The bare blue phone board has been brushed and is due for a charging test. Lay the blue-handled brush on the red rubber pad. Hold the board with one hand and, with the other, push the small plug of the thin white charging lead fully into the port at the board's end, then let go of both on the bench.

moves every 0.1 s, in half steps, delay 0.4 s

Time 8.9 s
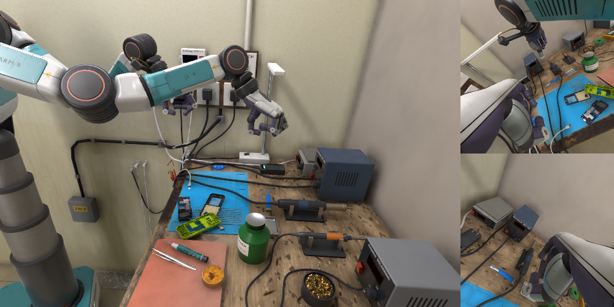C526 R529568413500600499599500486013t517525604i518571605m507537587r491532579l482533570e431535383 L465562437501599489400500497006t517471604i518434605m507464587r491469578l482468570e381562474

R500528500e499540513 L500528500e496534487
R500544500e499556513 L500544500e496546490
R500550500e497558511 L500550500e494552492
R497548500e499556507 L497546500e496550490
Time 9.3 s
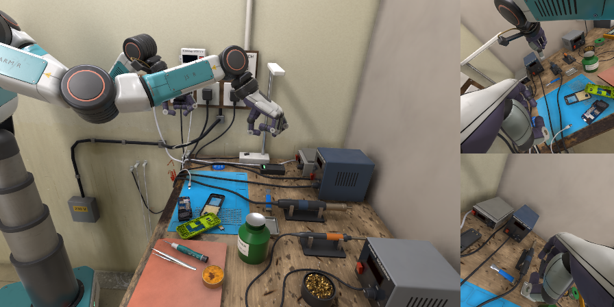C526 R529568413500600500599500486013t517525604i518571605m507537587r491532579l482533570e431535383 L465563437501599489400501497006t517471604i518434605m507464587r491469578l482468570e381563473

R497540500e500550506 L499538499e500546492
R500534500e501548507 L500536500e501544493
R500534500e501550510 L500538500e501544493
R499528501e501548510 L499530501e504542490
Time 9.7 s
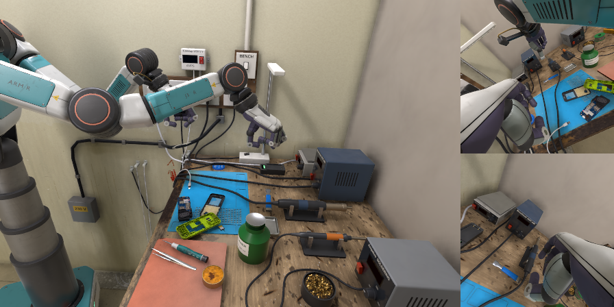C526 R529579413500600500599500486013t517525604i518571605m507537587r491532579l482533570e430546386 L465573437501599489400500497006t517471604i518434605m507464587r491469578l482468570e380572471

R500512500e503534508 L497512500e504528490
Re501514507 Le501510493
R497496500
hold
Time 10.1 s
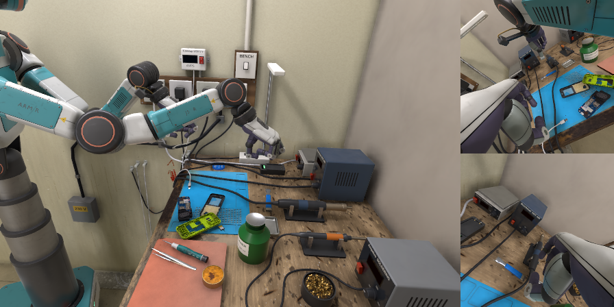C526 R529587413500600500599500486013t517525604i518571605m507537587r491532579l482533570e430558387 L465582437501599489400500497006t517471604i518434605m507464587r491469578l482468570e380582469

hold
hold
R500506500 L500506500
R500520500e500524506 L500520500e497522494
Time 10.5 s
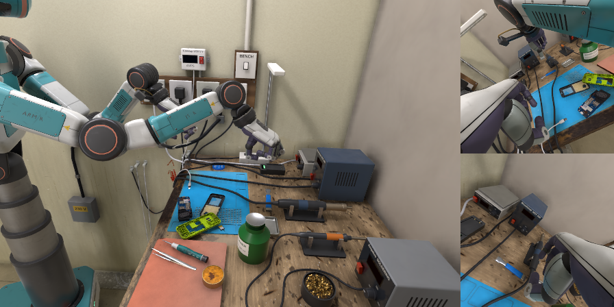C526 R529587413500600500599500486013t517525604i518571605m507537587r491532579l482533570e430562388 L465582437501599489400501497006t517471604i518434605m507464587r491469578l482468570e381585467

R500538500e501548510 L500538500e499542490
R500552500e500560508 L500550500e499552493
R500552500e500556508 L500550500e497552494
R497546497e500554506 L499544499e499548493
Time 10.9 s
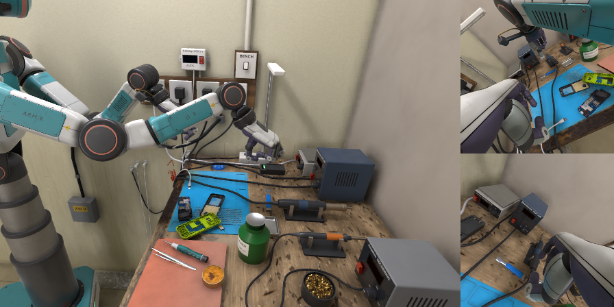C526 R529588413500600500599500486013t517525604i518571605m507537587r491532579l482533570e430562388 L465583437501599489400500497006t517471604i518434605m507464587r491469578l482468570e381585467

R499538499500500500500e503550503 L499538499e501544493
R500536500e504548504 L499536499e503544494
R500534500e503550506 L500536500e503544494
R499524501e504548507 L499528501e506540492
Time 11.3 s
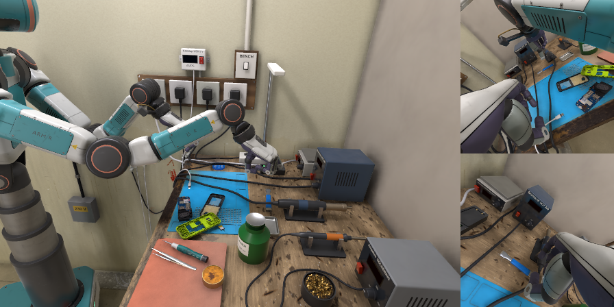C526 R529600414500600499599500486013t517525604i518571605m507537587r491532579l482533570e430574390 L465595437501599489400500497006t517471604i518434605m507464587r491469578l482468570e380596466

R499510501e504532507 Le506526492
Re501512504
hold
hold
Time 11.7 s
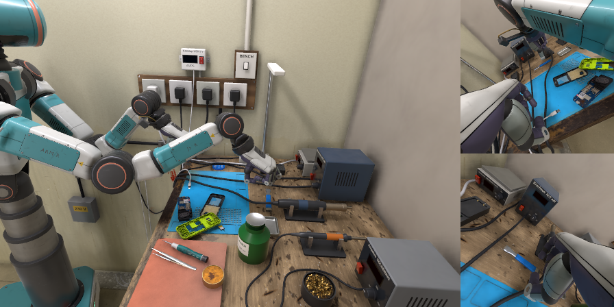C526 R529608413500600499599500486013t517525604i518571605m507537587r491532579l482533570e431585391 L465603437501599489400500497006t517471604i518434605m507464587r491469578l482468570e380606464

L500502500500500500500
hold
R503504503497500500500
R510510504494500500500
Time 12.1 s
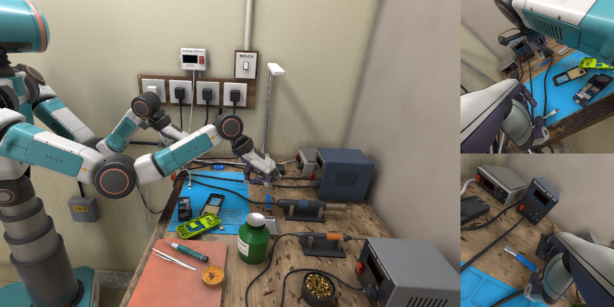C526 R529608413500600500599500486013t517525604i518571605m507537587r491532579l482533570e432589392 L465603437501599489400501497006t517471604i518434605m507464587r491469578l482468570e382609463

R518522510490500501500
R527530516486500503500
R530536516483500503500
R527540513484500501500
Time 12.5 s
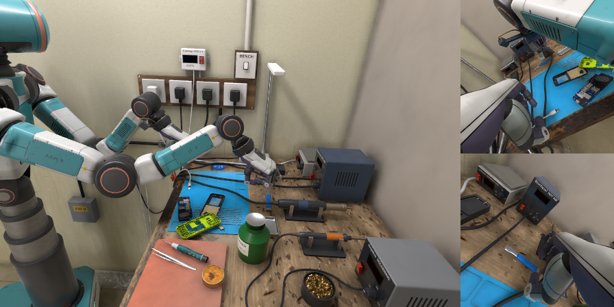C526 R530610414500600498599500486013t517525604i518571605m507537587r491532579l482533570e432589393 L465603437501599489400501497006t517471604i518434605m507464587r491469578l482468570e382609463

R518538510489500500500
R508532506
R503526503497500500500
R503518500 L499500499
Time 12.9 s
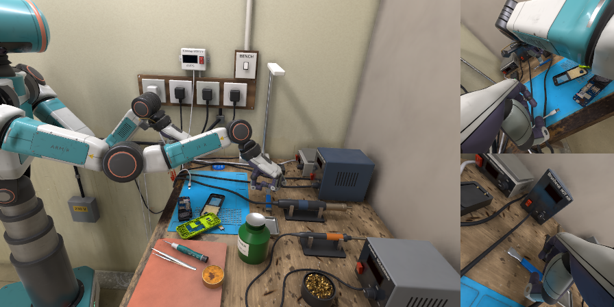C526 R536617416497599487599501486013t517525604i518571605m507537587r491532579l482533570e435581398 L465603437501599489400501497006t517471604i518434605m507464587r491469578l482468570e382609463

hold
R499502499
hold
hold
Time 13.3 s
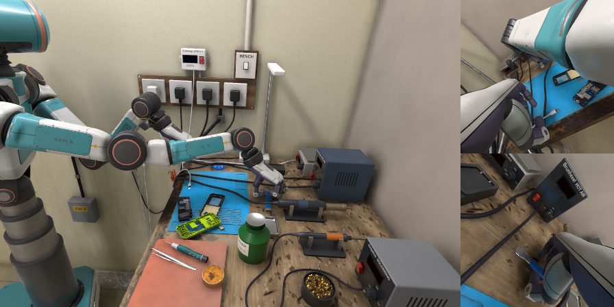C526 R538624417497598483599500486013t517525604i518571605m507537587r491532579l482533570e436575403 L465604437501599489400501497006t517471604i518434605m507464587r491469578l482468570e382609463

hold
Ri499500501
hold
hold
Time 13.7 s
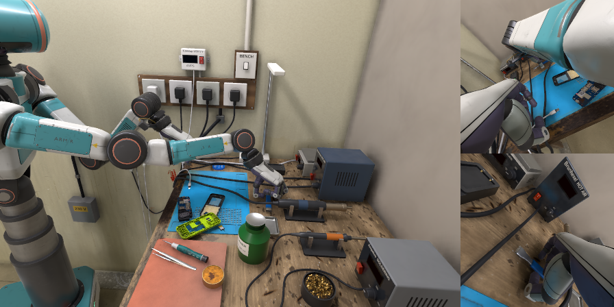C526 R538624417497598483599500486013t517525604i517570605m507536587r491532579l482533570e436575403 L465604437501599489400501497006t517471604i518434605m507464587r491469578l482468570e381609463

hold
Rt501502500i500497500
Rt501505500i501495500
R497502500500500500500
R497502500i501495499
Rt500502500i501495499
hold
Rt500502500i500496500
Rt500503500i500496500
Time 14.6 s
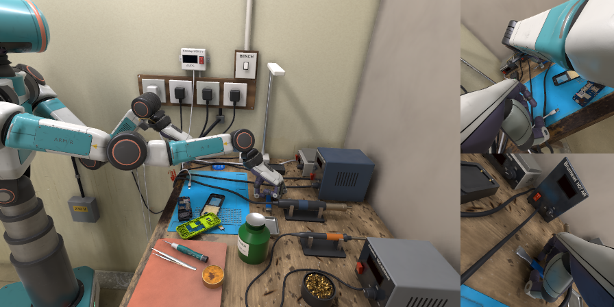C526 R538624417498598483599500486007t518529604i518566605m507536587r491532579l482533570e436575403 L465604437501599489400501497006t517471604i518434605m507464587r491469578l482468570e381609463

Rt500503500i500496500
Rt500500499i500499500r500499499
R500502500t500502498i500497498m500499497r500499496l501499498
R501502501t501504497i501496497m500498496l501499496
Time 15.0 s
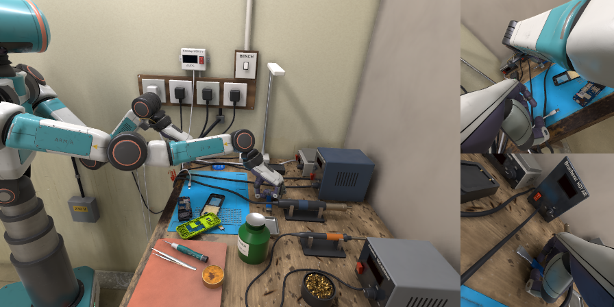C526 R538624417498598483599500486002t518531604i519561604m507536587r491532579l482533570e436576403 L465604437501599489400501497006t517471604i518434605m507464587r491469578l482468570e382609463

R500500503t501505498i501495498m500498496r500499496l502499496
Rm500498496r500499496l502499496
Rt500504498m500498496r500499496l502500496
R499500499m500498496r500499496l501499496
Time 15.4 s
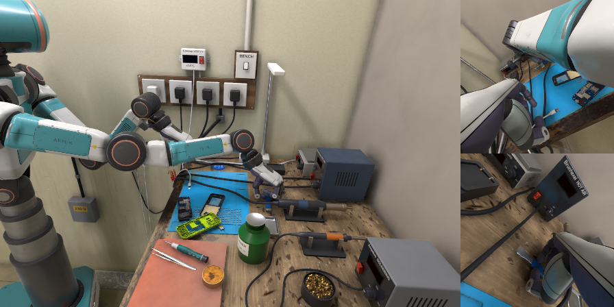C526 R538624417497598483599500486001t518532604i519560604m507536586r492531577l482532569e436576402 L465604437501599489400501497006t517471604i518434605m507464587r491469578l482468570e381609463

Rm500499496r500499496l501499496
Rm500499496r500499496l500499496
Rm500499496r500499496
Rm500499496r500499496
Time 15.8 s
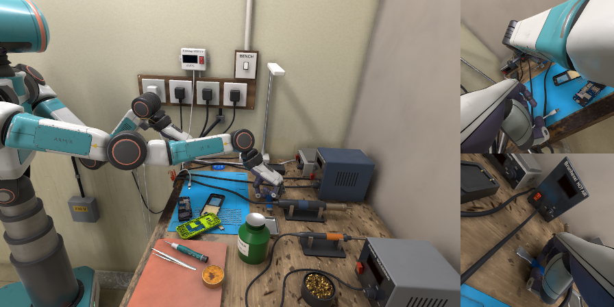C526 R538624417497598483599500486000t518533604i519560604m507533581r492530573l484531564e436575403 L465604437501599489400501497006t517471604i518434605m507464587r491469578l482468570e382609463

Rm500499496r500499496l500501498
hold
Rm500500497r500500497
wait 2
Rm500501498r500501497
hold
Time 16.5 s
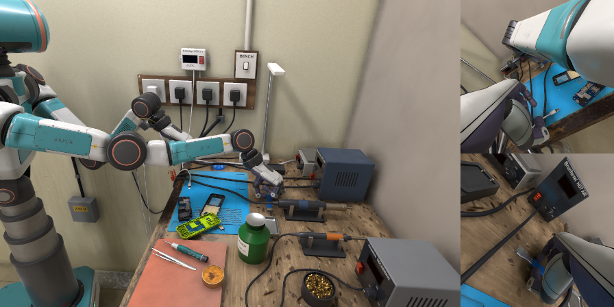C526 R538624417497598483599500486000t518534604i519560604m507531572r492528566l483531557e436575403 L465604437501599489400501497006t517471604i518434605m507464587r491469578l482468570e381609463

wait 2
Re500498492
hold
Re503496486
hold
Re506492486
hold
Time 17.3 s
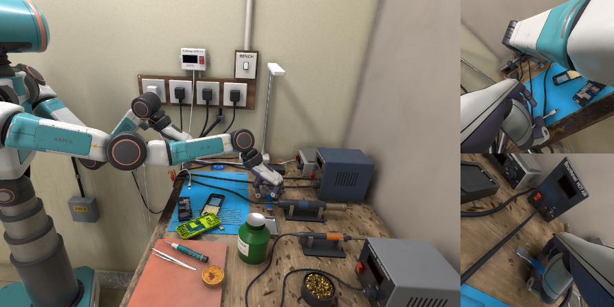C526 R538624417498598483599500486000t518534604i519561604m507533570r492529564l483531557e436575402 L465604437501599489400501497006t517471604i518434605m507464587r491469578l482468570e381609463

R501498499e501490490
R500494500
R501490504
R500484511
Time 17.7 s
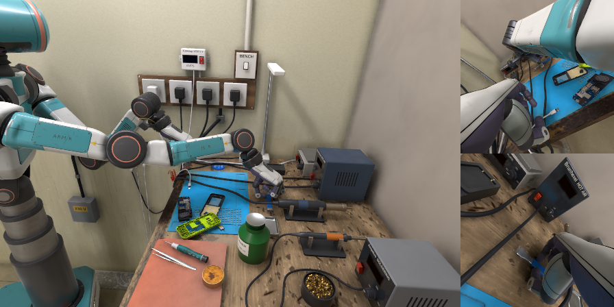C526 R538624418498598483599500486000t517534604i519561604m507533570r492529564l483531557e437574400 L465604437501599489400501496006t517471604i518434605m507464587r491469578l482468570e381609463

R501484516m500500502r499500499l501500502
R503486517t500501499i500496498
R501482518t500500499i500497498m500500504r499500501l501500503
R501476516m500501505r500501503l501500505
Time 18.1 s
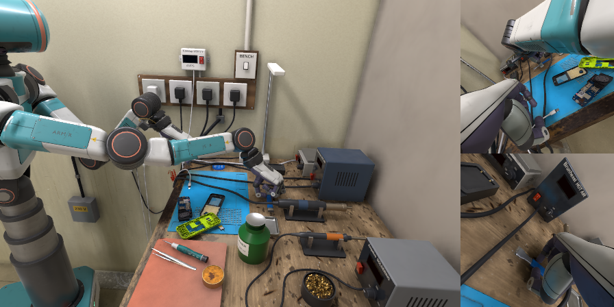C526 R538623418497598483599500486000t518534604i519560604m507533570r492529564l483531557e438572399 L465604437501599489400501497006t517471604i518434605m507464587r491469578l482468570e381609463

R500472508m500501505r500501503
R499472501m500501504r500501502l500500504
R494462494500498500500
R486452491500496500500
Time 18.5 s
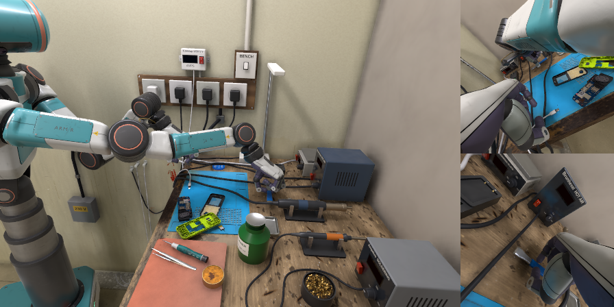C526 R538620421497598483599500486000t518534604i519560604m507532572r492529565l483531557e438569403 L465604437501599489400501497006t517471604i518434605m507464587r491469578l482468570e381609463

R469460480500490500500
R453474467500486500500
R441486457501484501500t500502499
R429492452501478501500m500500498r500499498l501500500
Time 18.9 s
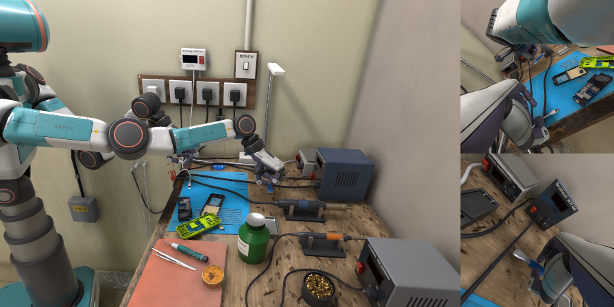C526 R538613422498598483599500486000t518534604i519559604m507533577r492530569l483531561e438568401 L465604437501599489400501497006t517471604i518434605m507464587r491469578l482468570e381609463

R419496445500476500500t500503498i501496498m500499497r500499496l501500499
R415498440499476501500m500499496l501500497e455540390
R417498442500476503500m500499496r500500496
R417498442500474503500i501495497m500500496r500500496l501501498
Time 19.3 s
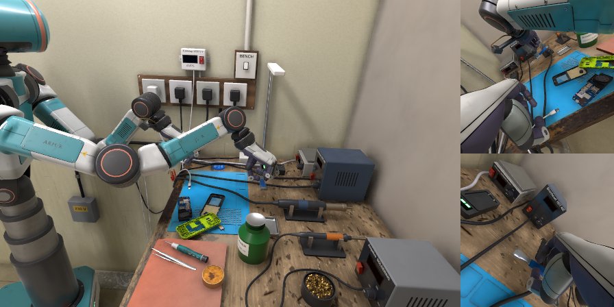C526 R529607415500599483600499496000t518534604i519559604m507533577r492530569l482531562e436580383 L465604437501599489400501497006t517471604i518434605m507464587r491469578l482468570e381609463

R418498440501474501500
R421498438501476501500
R424498432500476503500 L497498500
R436500422500476503500
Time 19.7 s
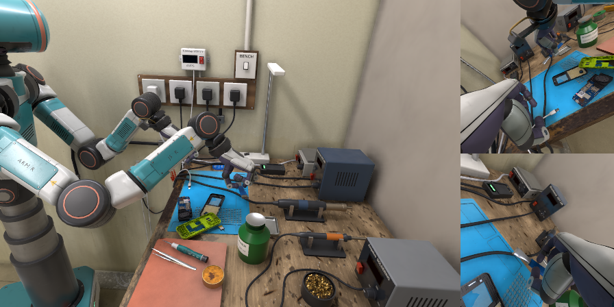C526 R511606403503598483599499514000t519534604i519560604m507533573r492529566l483530559e426590359 L465604437501599489400501497006t517471604i518434605m507464587r491469578l482468570e381609463

R451502414501476501500 L501500501
R461502409501476501500 L500498500
R465502408500476503500
R466502409500476503500t499501499i501496498m500500501l501500501
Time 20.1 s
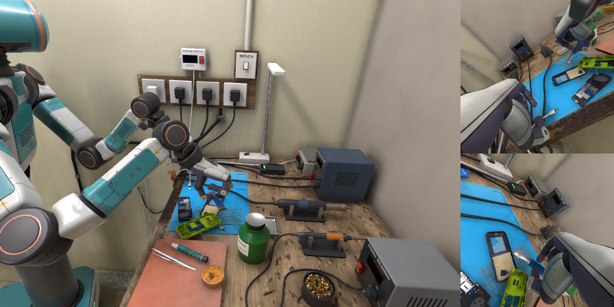C526 R493606389507598483595499532000t519534604i519560604m507533571r492529564l483531557e412591337 L465603437501599489400501497006t517471604i518434605m507464587r491469578l482468570e381609463

R466502407500478500500m500500502r499500500l501500502e431484459 L499500501
R463502404500478500500t499501498e434522482 L499500499
R465506405499478501500t499502498e442532493
R468514414499480501500i500495497m500500499r500500498l501500500e455528497
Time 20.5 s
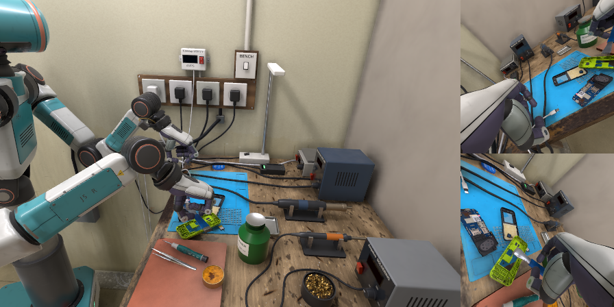C526 R484607369509598485587500550000t519534604i519560604m507533571r492529564l483531557e395581318 L465603437501599489400501497006t517471604i518434605m507464587r491469578l482468570e381609463

R473526428500484503500
R483544452500490503500m500500498
R492552475499494501500i501496498
R496550490t499500499i500497499m500500502r499500500l501500502
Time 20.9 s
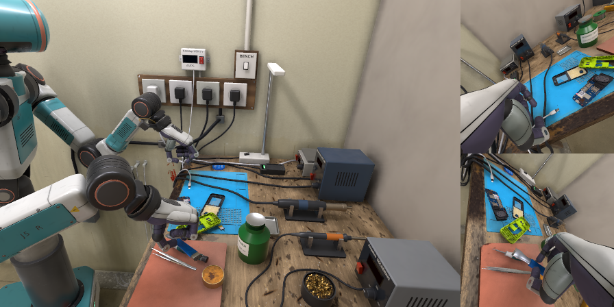C526 R477607349512598487577499564000t518534604i520560604m507533572r492529565l483531558e381582312 L465604437501599489400501497006t517471604i518434605m507464587r491469578l482468570e381609463

R499540499m500500504r499500502l501500504
R499528501m500500505r499500503l501500505
R499516501t500502499i500497499m500501505r500500503
Rt501502500
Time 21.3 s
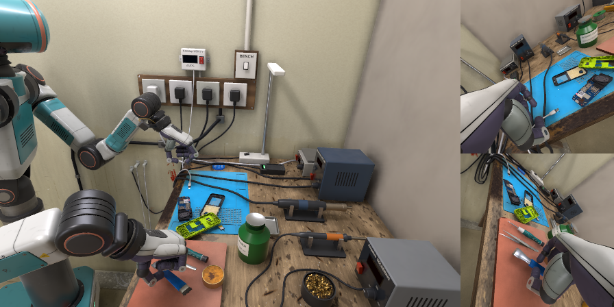C526 R473616337512599488570500571000t518534604i519560604m507533571r492529565l483531557e375588313 L465604437501599489400501497006t517471604i518434605m507464587r491469578l482468570e381609463

Rt501502500i501497499
Rm500500499r500500498l501501500
Rt501501501i501497499m500499498r500500497
Rt500500501l500500499
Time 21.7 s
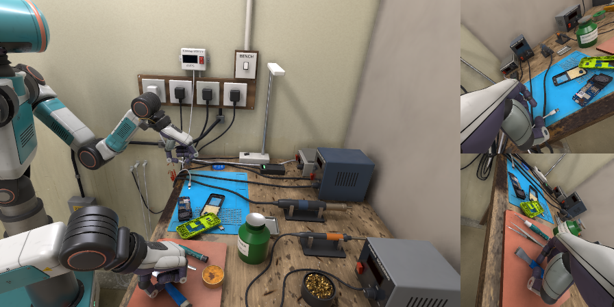C526 R473621337513598488570500571000t517535602i519558603m507533575r492529569l483531561e374590314 L465604437501599489400501497006t517471604i518434605m507464587r491469578l482468570e381609463

R496506499t500496503i499503500m500500502r499500501l500500502
R496502499t499490504i498511502m499502508r499500505l500501506
R497500500t498485503i497516502m499503510r499500506l500501505
R499498499i498514502r500500505
R499496499t499488502m500501503r500501503l500501502
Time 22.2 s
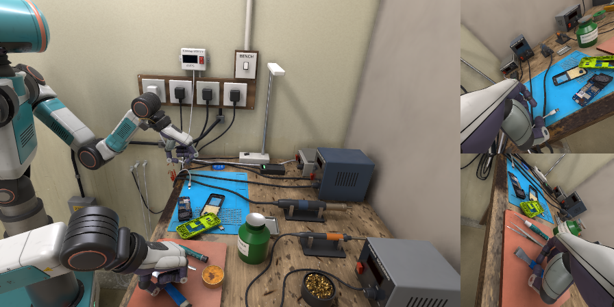C526 R473621337513598488570500571000t518538601i520557603m507533575r492529568l483531561e374590314 L465604437501599489400501497006t517471604i518434605m507464587r491469578l482468570e381609463

R499490501t500494501m500501502r500501503l500501502
R499486501t501498500r500502503l500501505
R500486500
R500490500
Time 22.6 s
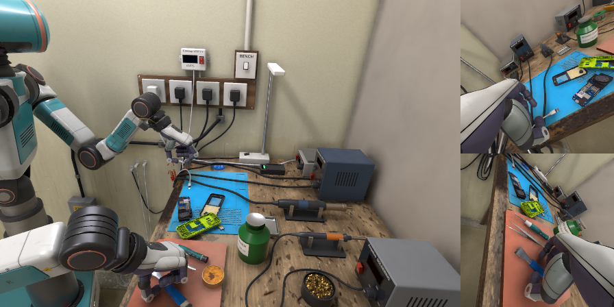C526 R473621337512598488570500571014t516525604i517572605m506535585r492529575l482532565e374590313 L465604437501599489400501497006t517471604i518434605m507464587r491469578l482468570e381609463

hold
hold
R500500500
R500498500 L500498500
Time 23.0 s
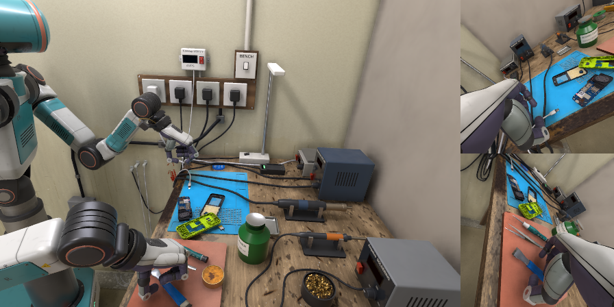C526 R473619337512599488570500571018t517522605i517574605m506536586r492531578l482532570e374589313 L465604437501599489400501497006t517471604i518434605m507464587r491469578l482468570e381609463

R499488499e499496504 L500486500e507486530
R499472499501500499500e497484506 L500470500e513464558
R499456501e499470504 L499456501e514446565
R499448501e501462501 L497448500499500499500e517436562
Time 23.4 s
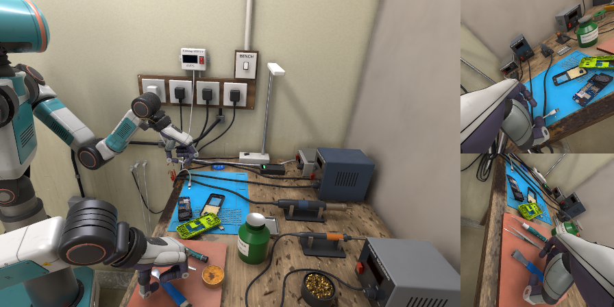C526 R473619337512599488570500571018t517522605i517574605m506536586r492532578l482532570e374589313 L465604437501599489400501497006t517471604i518434605m507464587r491469578l482468570e381609463

R500448500e503460500 L499448501e514436557
R500454500e501460501 L500456503500500500500e511438545
R499460501e500462500 L499460501e508438540
R499464501e499464501 L500464500e506438540
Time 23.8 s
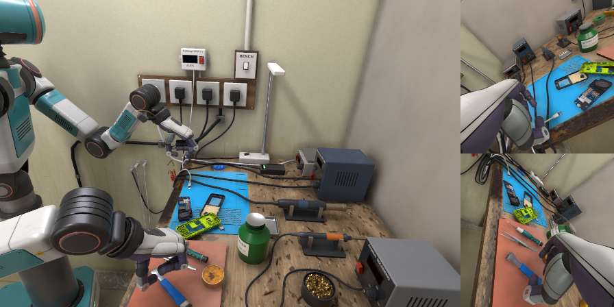C526 R473611337513598488570499571018t517522605i517574605m506536586r492532578l482532570e374585314 L465596437501599489400501497006t517471604i518434605m507464587r491469578l482468570e384602473

R500464500e500464503 L500464500e508432545
R500468500e500464503 L499468501e508426551
R500482500e499474504 L501480507e508430557
R500488511 L494506500497502503500
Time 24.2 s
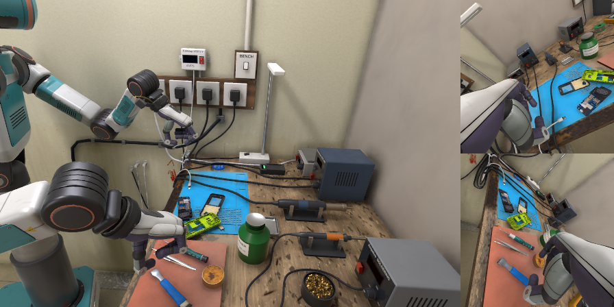C526 R473601337513599488570499571018t517522605i517574605m506536586r492532578l482532570e375576314 L465586437502599490400501497006t517471604i518434605m507464587r491469578l482468570e387587483

hold
hold
hold
hold
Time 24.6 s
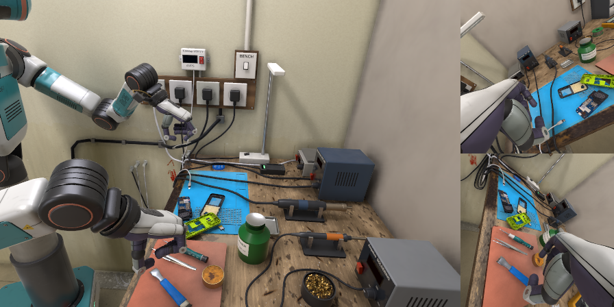C526 R473601336512599489570500571018t517522605i517574605m506536586r492532578l482533570e375573315 L465583435502599489400501497006t517471604i518434605m507464587r491469578l482468570e388579489

hold
Le493512482
Le487522465
Le489516469
hold
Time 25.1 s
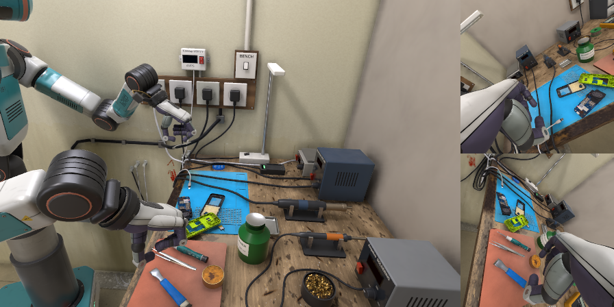C526 R473598337513599488570499571018t517522605i517574605m506536586r492532578l482533570e375572315 L464583435501599489400500498006t517471604i518434605m507464587r491469578l482468570e388579488

hold
hold
hold
hold
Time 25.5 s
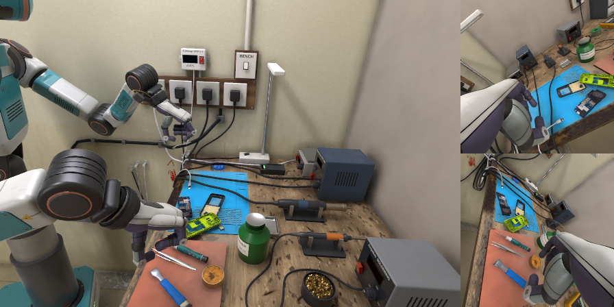C526 R473597337513599488570499571018t517522605i517574605m506536586r492532578l482533570e375572315 L464583435501599488400500498006t517471604i518434605m507464587r491469578l482468570e386582483

Ri500500501 L497498500
R500498500t501497504i499506507
R501500501t501487513i498516514
Rt499477516i498525512
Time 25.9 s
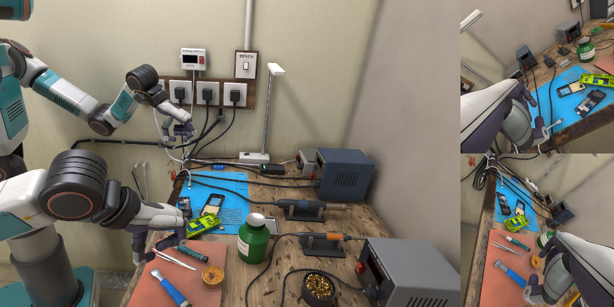C526 R473598337513599488570499571018t517522605i517574605m506536586r492532578l482533570e375572315 L464583435501599489400500498006t517471604i518434605m507464587r491469578l482468570e386582483

Rt497473513i500520507
Rt499481505
Rt501490501i501506499
Rt501496500
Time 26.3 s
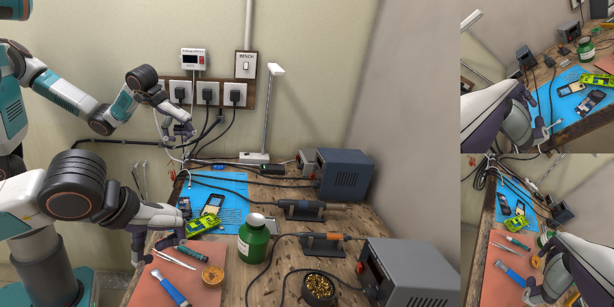C526 R473598337513599488570499571030t518515613i515584616m506536586r492532578l482533570e375572314 L465583435501599489400500498006t517471604i518434605m507464587r491469578l482468570e386582483

hold
R497498500t498503500i500498501 L499500499
R497498508501504501500t498508500i499494502 L499504499e500500506
R499500521504506501500t499511500i500491503 L501512499e500498514
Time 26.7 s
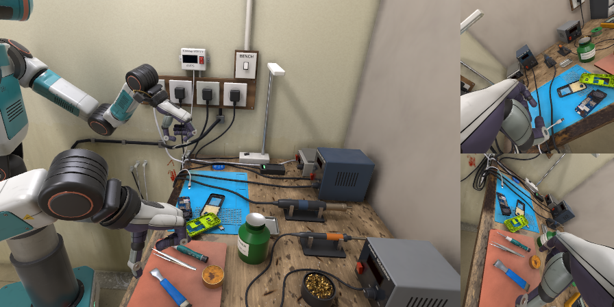C526 R473598337513599488570499571062t517492622i516602619m506536586r492532578l482533570e375572315 L465583435501599489400500498006t517471604i518434605m507464587r491469578l482468570e386582483

R500502531504510501500t499511500i499490503 L503518500e500498517
R501502541506512503500t500511500i500490502 L503522500e500500517
R501504552508516506500t500511500i500490502 L506526500500498500500e499498521
R501504561511520506500t500510500i500489501 L507532499e500494525
